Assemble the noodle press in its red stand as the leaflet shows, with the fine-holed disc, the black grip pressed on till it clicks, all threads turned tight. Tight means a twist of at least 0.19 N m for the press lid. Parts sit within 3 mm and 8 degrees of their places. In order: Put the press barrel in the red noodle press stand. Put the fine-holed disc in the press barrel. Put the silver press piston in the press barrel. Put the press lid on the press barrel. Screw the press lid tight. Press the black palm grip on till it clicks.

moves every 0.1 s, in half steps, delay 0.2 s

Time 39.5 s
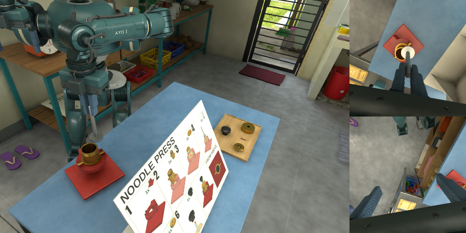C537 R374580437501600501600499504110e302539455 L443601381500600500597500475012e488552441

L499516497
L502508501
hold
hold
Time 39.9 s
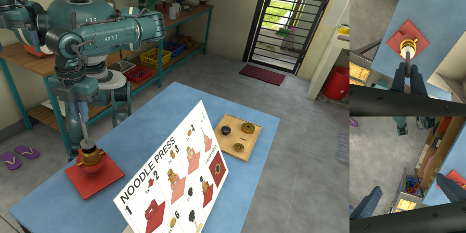C537 R374580437501600500600499504110e302539455 L439605378500600499597500475012e483555439

hold
L500508500
L500516500
L502524501
L502526501
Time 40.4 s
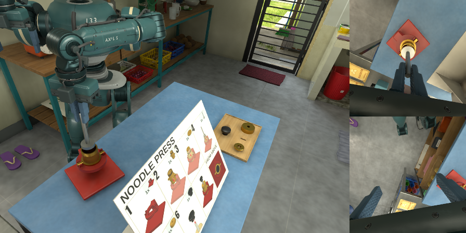C537 R374580437501600501600499504110e302539455 L439606378500600499597500475012e484555439

L500536500e503510497
L500546500e503512497
L500552500
L503552499
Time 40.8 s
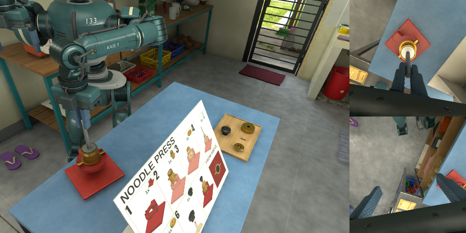C537 R374580437501600501600499504110e302539455 L439612378500600499597500475012e485558438

L502546501
L500538500
L500526500
L500516500
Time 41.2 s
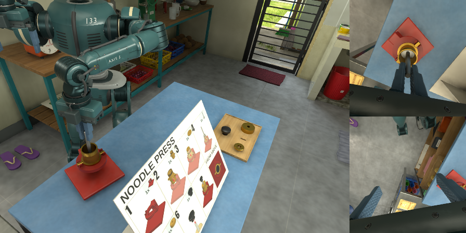C537 R374580437501600501600499504110e302539455 L439623378500600499597500474012e486562437

hold
hold
L500502500501500498519
hold
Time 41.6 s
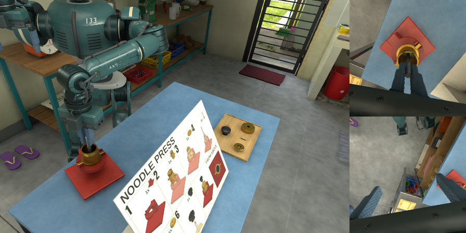C537 R374580437501600501600499504110e302539455 L439627378500600499597500474012e486564437

L500502500500500500500
hold
L500496500500500500540
L500478500500500500540
